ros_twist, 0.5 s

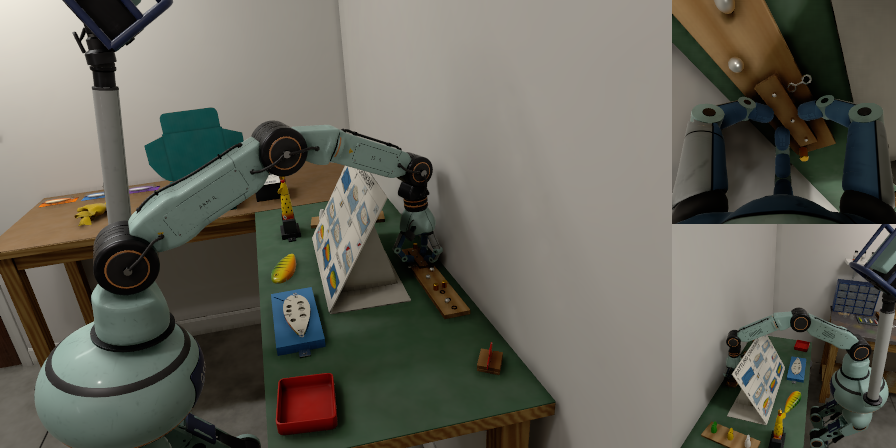R 636 137 13, 5 0 -100, -46 89 -3, 26, tips 0 -21 131, 22 12 133, -15 7 131. Base. Camera 238 -937 625, 15 91 -40, 97 -21 -10

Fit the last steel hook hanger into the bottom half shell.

twist: {linear: {x: -0.012, y: 0.000, z: 0.000}, angular: {x: 0.00, y: 0.00, z: 0.00}}
gripper: {position: 0.012}
thumb: {thumb_x: 0.000, thumb_y: 0.000, thumb_z: 0.000}
index: {index_x: 0.000, index_y: 0.000, index_z: 0.000}
middle: {middle_x: 0.000, middle_y: 0.000, middle_z: 0.000}
cmd_vel: {linear: {x: 0.000, y: 0.000}, angular: {z: 0.000}}
